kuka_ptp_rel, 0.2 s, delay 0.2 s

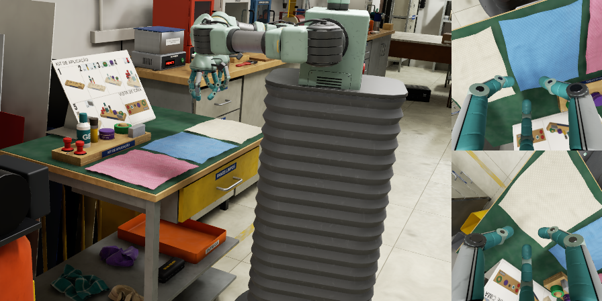R joints 70 62 -66 104 -145 126 85, 465 -391 970, 0 -7 -100, 1 100 -7, 38, tips 0 -34 147, 26 15 146, -15 9 146. L joints 85 -18 -86 61 -138 119 128, 467 -173 971, 0 8 -100, 1 100 8, 47, tips 0 32 147, 27 -16 147, -27 -16 147. Torso joints 403. Base. Camera -23 1651 1382, 20 -93 -31, -97 -23 6

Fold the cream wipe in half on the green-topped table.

R: PTP_REL {A1 0.01, A2 0.00, A3 0.00, A4 0.06, A5 -0.01, A6 0.03, A7 0.04}
R: GRIP(38.6)
L: PTP_REL {A1 0.00, A2 0.05, A3 0.01, A4 0.11, A5 -0.01, A6 0.01, A7 0.05}
L: GRIP(47.9)
SET_base({forward 3.8, left 9.7, turn_left -3.97})
